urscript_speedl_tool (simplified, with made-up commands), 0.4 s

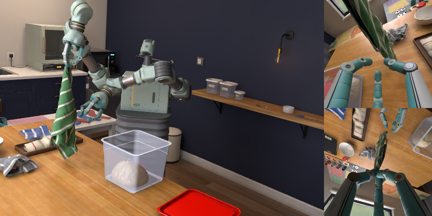R -391 215 1435, -18 97 -18, 64 -2 -77, 0, tips 0 -9 146, 4 1 143, -6 6 145. L -323 459 1498, -43 50 -75, -87 0 50, 32, tips 0 24 147, 20 -12 147, -20 -12 147. Base. Camera 1579, 2 25 97, 100 -9 0

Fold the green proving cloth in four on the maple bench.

right: speedl(in_tool([0.002, -0.012, -0.002, 0.00, 0.01, -0.63]), a=5)
right: rq_move(255)
right: set_thumb([0.000, 0.000, 0.000])
right: set_index([0.000, 0.000, 0.000])
right: set_middle([0.000, 0.000, 0.000])
left: speedl(in_tool([-0.015, -0.005, 0.003, -0.11, -0.04, 0.06]), a=5)
left: rq_move(197)
left: set_thumb([0.000, 0.000, 0.000])
left: set_index([0.002, 0.000, 0.000])
left: set_middle([-0.002, 0.000, 0.000])
set_base([0.000, 0.000, 0.000])
